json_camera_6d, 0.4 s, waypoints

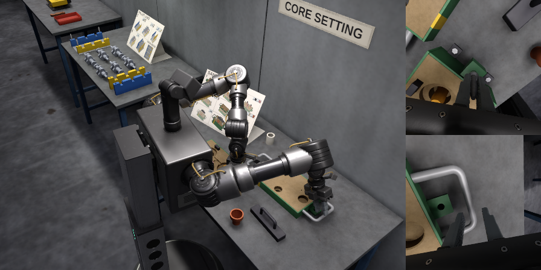R 506 324 1484, 26 92 31, 52 14 -84, 32. L 151 196 1588, 1 77 64, -44 58 -69, 11. Base. Camera 1269, -1 -77 -64
{"right": {"position": [0.506, 0.324, 1.484], "rotation": [0.813, -0.378, 0.443, 0.523, 0.140, -0.841], "gripper": 0.032}, "left": {"position": [0.151, 0.196, 1.588], "rotation": [0.899, 0.270, -0.345, -0.438, 0.578, -0.688], "gripper": 0.011}, "base": [0.000, 0.000, 0.000]}

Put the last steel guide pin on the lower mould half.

{"right": {"position": [0.506, 0.324, 1.483], "rotation": [0.813, -0.378, 0.443, 0.523, 0.140, -0.841], "gripper": 0.032}, "left": {"position": [0.152, 0.205, 1.595], "rotation": [0.899, 0.270, -0.345, -0.438, 0.579, -0.688], "gripper": 0.000}, "base": [0.000, 0.000, 0.000]}
